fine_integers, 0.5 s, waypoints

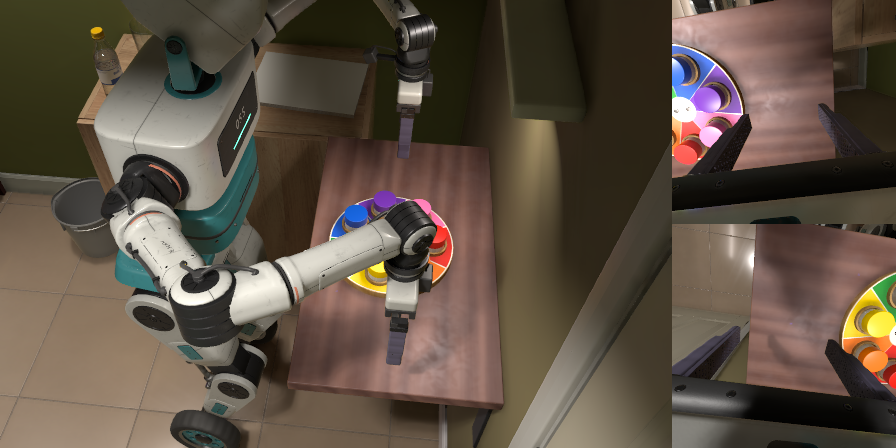R 494 -255 117, -1 0 -100, -11 99 0, 128. L 433 216 119, 0 0 -100, -12 99 0, 100. Base. Camera 527 -854 1094, -14 62 -77, 97 22 0
49406,-25478,11730,1780,-31312,-8,12800,43253,21605,11912,1886,-31336,39,10050,0,0,0

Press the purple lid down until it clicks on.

49436,-25450,11706,1785,-31300,31,12800,43422,23257,11744,1865,-31339,35,12800,-2,1,0
